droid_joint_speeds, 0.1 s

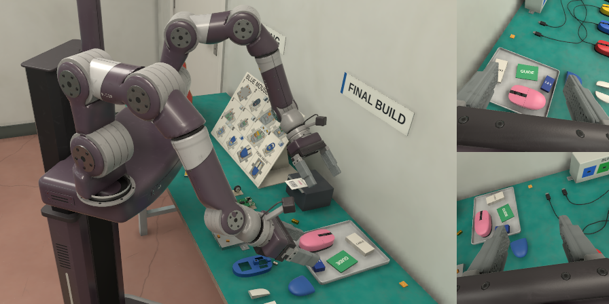R joints 13 -6 80 77 110 42 34, 517 -155 1038, 70 47 -54, 56 -83 -1, 70. L joints 13 13 54 91 113 42 27, 531 155 1029, 65 -48 -58, -59 -80 0, 91. Torso joints 784. Base. Camera 515 -885 1698, -21 83 -52, 96 28 6

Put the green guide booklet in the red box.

[0.01, -0.02, 0.01, 0.02, 0.00, 0.01, -0.01, 0.26, -0.31, 0.60, -0.58, -0.25, -0.76, -0.62, 0.80, 0.03, 0.000, 0.000, 0.000, 0.00]
